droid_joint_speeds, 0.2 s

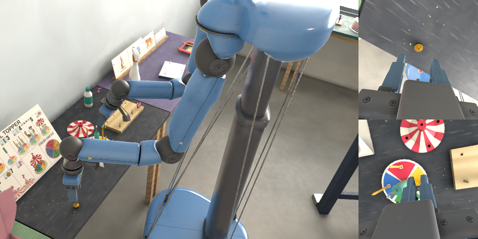R joints -27 0 101 -17 -83 45, 480 -81 119, 38 -13 -92, -31 -95 0, 10. L joints 12 8 89 2 -96 -6, 482 291 92, 2 -3 -100, 9 -100 3, 46. Torso joints 721. Base. Camera 162 1113 1141, -1 -78 -62, -99 -8 12

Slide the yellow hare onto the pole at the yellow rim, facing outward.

[-0.01, 0.00, -0.18, -0.01, 0.16, 0.06, 0.93, 0.00, 0.00, 0.00, 0.00, 0.00, 0.00, 0.51, 0.000, 0.000, 0.000, 0.00]
